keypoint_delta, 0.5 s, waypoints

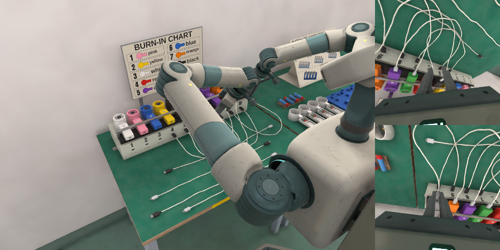R 280 711 1122, -18 92 34, -87 1 -49, 12. L 81 699 939, -49 84 21, -39 1 -92, 29. Base. Camera 1657, -3 62 78, 100 5 0

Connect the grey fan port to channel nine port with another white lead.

R486517517489499494510499505 L389500427535514443495514451 B500500500
